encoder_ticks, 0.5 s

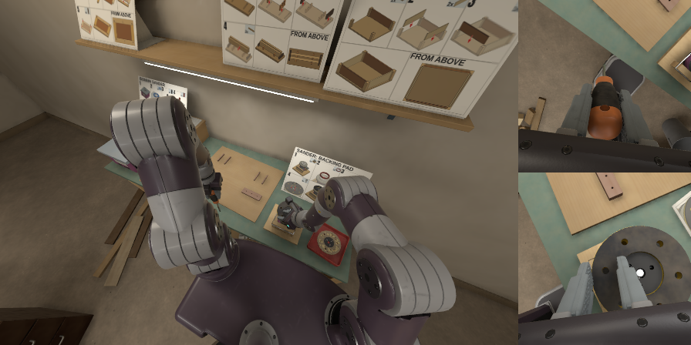R joints -29 31 59 87 142 32 -3, 367 68 177, 24 52 -82, 94 -34 7, 32. L joints 39 -6 34 125 0 28 165, 251 346 364, 1 0 -100, 41 -91 0, 33. Torso joints 964. Base. Camera 9 33 972, 55 25 -80, 42 -91 0
1717,2396,2725,3036,3659,2416,2009,32,2495,1974,2431,3467,2047,2362,3923,33,964,0,0,2048

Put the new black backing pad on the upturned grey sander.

1716,2395,2725,3037,3659,2415,2010,43,2495,1973,2430,3467,2047,2363,3923,0,964,0,0,2048
